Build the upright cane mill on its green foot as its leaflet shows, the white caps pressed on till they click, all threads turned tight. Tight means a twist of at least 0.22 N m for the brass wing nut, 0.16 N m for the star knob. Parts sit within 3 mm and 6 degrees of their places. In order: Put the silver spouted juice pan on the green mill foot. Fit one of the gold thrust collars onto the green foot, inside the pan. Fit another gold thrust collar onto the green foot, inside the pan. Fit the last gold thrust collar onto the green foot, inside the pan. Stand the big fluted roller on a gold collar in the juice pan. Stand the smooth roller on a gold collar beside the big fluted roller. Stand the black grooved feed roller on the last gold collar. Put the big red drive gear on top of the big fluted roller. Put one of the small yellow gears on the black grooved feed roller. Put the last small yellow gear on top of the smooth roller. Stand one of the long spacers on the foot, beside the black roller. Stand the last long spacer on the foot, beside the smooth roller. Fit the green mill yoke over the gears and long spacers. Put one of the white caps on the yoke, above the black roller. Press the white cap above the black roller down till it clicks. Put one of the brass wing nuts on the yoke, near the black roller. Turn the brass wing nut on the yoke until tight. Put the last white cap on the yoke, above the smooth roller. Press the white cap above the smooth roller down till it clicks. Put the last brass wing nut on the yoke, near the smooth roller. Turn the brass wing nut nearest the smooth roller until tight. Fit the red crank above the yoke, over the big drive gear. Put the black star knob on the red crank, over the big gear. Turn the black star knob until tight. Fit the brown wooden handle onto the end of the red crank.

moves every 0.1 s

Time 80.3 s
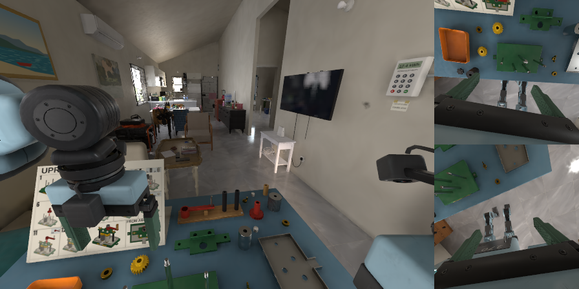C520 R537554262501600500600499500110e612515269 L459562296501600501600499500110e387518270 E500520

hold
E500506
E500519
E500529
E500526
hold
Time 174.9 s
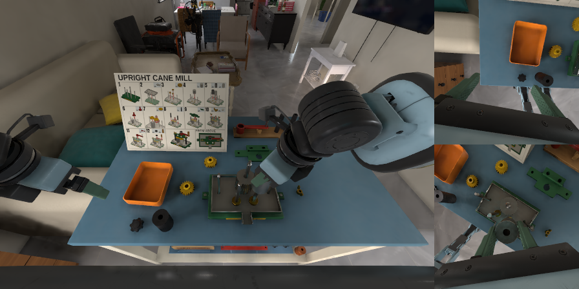C548 R527586299482597518571499571044e613544285 L423583289503598517598500483110e356540240 E500548

R500526500500500501500
R500529501e503515496
R500530501e502514497
R500528501e501515497
R500525501e501514497
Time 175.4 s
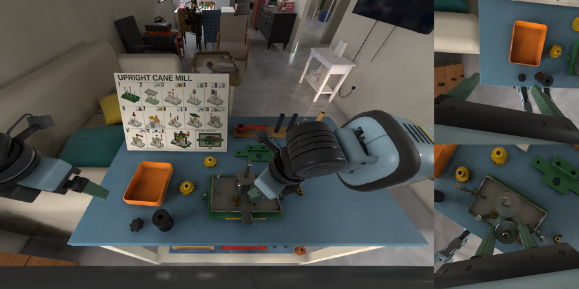C548 R527602299482597518571500571044e614553283 L423583289503598517598500483110e356540240 E500548

R500515501e501508498
R500508501501501500500e500504499
R500502501e500501500
Re501500500
hold
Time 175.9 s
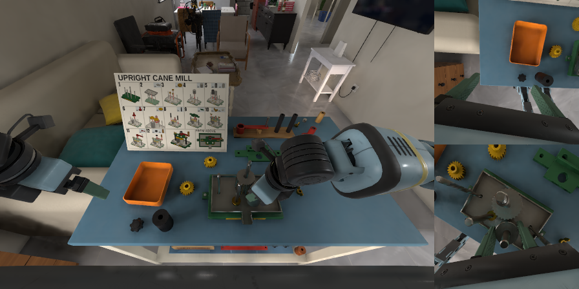C548 R527607299482597519571500570044e614556283 L423583289503598517598500483110e356540240 E500548

hold
R500499501500500500510
R500499501500500500508
hold
hold
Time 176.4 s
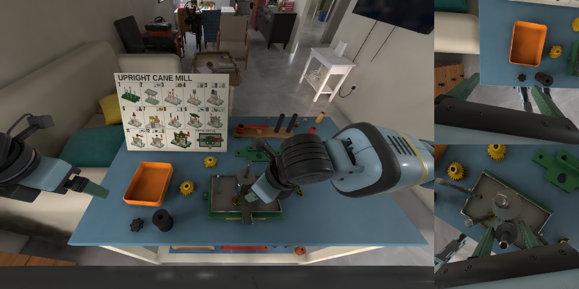C548 R527607300482596519571500570052e614556283 L423583289503598517598500483110e356540240 E500548

hold
hold
R500494499
R500485499
R500473500
R499464499
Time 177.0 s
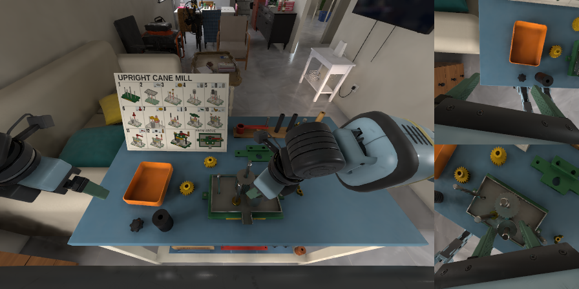C548 R527599300482596519571500570052e614553283 L423583289503598517598500483110e356540240 E500548

R493460498500499500500e493475508
R486461496500497500503
R477466494500497500500
R469472493500496500505
R464483492500496500500
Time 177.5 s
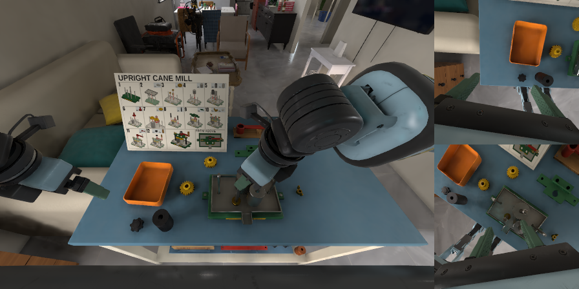C548 R516581297481596518567500574058e604542291 L423583290503598517598500483110e356540240 E500548

R461492491500496500500
R459500490500495500500
R459506490500495500500e459498515
R459514490499496500500
R460520491500496501503
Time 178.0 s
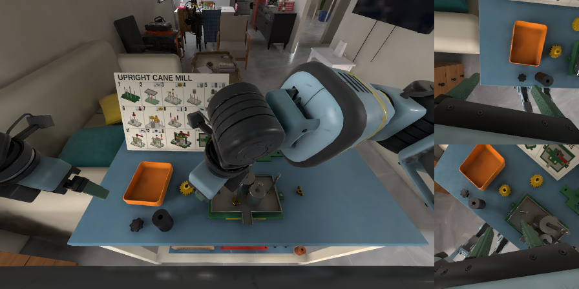C548 R493583291480597516561500579060e582540300 L423582289503598517598500483110e356540240 E500548

R460524491500495501500
R460525491500495500500
R460525491500495500500
R459525490500495501500
R460524490500496501500
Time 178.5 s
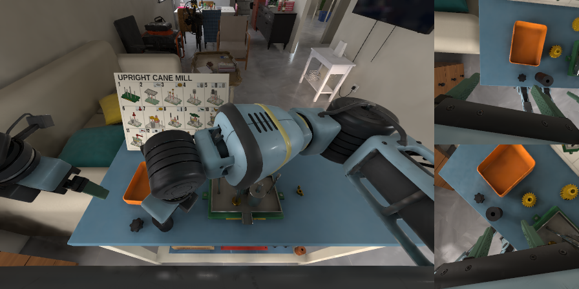C548 R471597286478597514553500585061e559548302 L423582289503598517598500483110e356540240 E500548

R463522491500496500500e465509496
R472517494500497500500
R482511496500498500500
R492506498
hold
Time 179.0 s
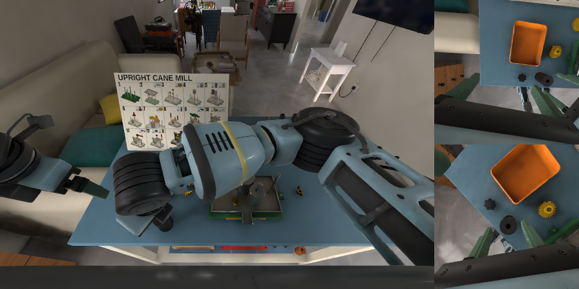C548 R460604284478597513550500587061e546551300 L423583289503598517598500483110e356540240 E500548

R500500500500500501500
hold
hold
R500506501
R500514501
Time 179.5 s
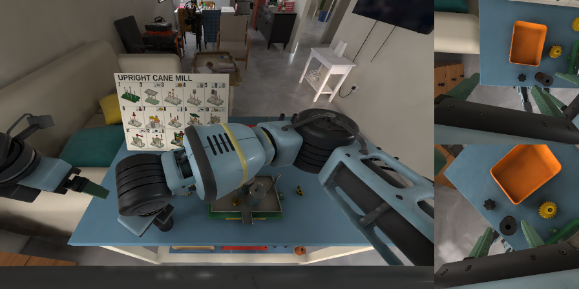C548 R460606284477597513550500587061e547552300 L423583289503598517598500483110e356540240 E500548

R500521501
R500523501
R500519501
R500513501
R500506500
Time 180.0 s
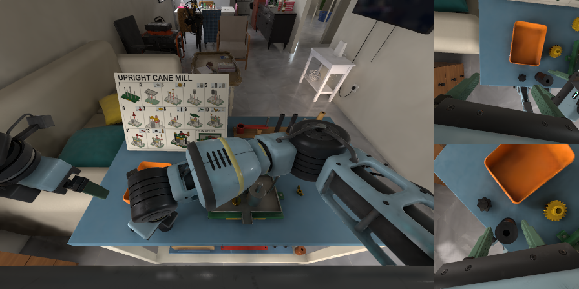C548 R460616284477596513550500587061e547558299 L423583289503598517598500483110e356540240 E500548

R500502500
hold
R500500500500500499460
R500500500500500499460
R500500500500500500460
R500500500500500500460
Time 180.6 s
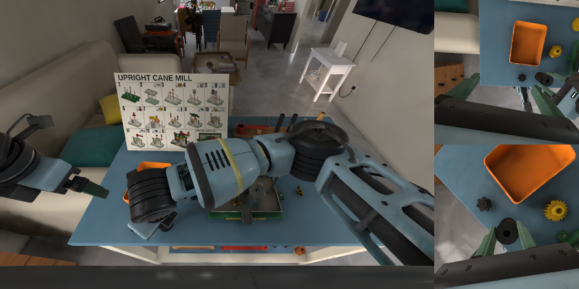C548 R460616284478597513550500587042e547558299 L423583289503598517598500483110e356540240 E500548

R500500500500500500490
R500500500500500500490
R500500500500500500490
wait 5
R501494500500501501500
R502487500500502501500
R507476503500508500500e504485503
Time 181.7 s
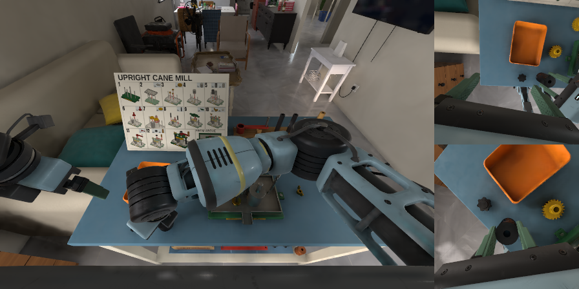C548 R461613284478597513552500585042e547557299 L423583289503598517598500483110e356540240 E500548

R514466505500516500500e508480504
R523462507500525500500e514480505
R529463508500531500500e515483504
R532465509499534500500e516483503
R533463510499536500500e516481503
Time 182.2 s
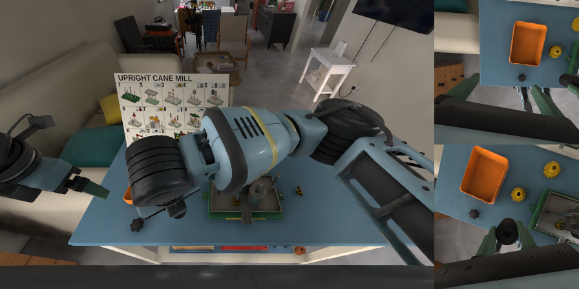C548 R475594289487597522588501547042e554548301 L423583290503598517598500483110e356540240 E500548

R533464510500536499500e517478503
R533464509500536499500e518464501
R533465508500535500500e519451497
R534468508500535500500e523449494
R535476509500533500500e524459492
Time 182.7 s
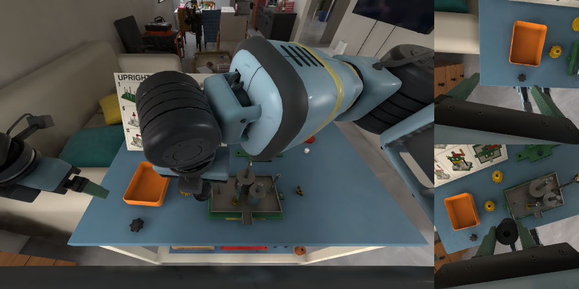C548 R493576294504597525599500483042e564528301 L423583289503598517598500483110e356540240 E500548

R536484510500532499500e526477494
R538492510499531499500e529489495
R539498509499530500500e531484491
R535500509500527500500e530485491
R527503506500521500500e522495494
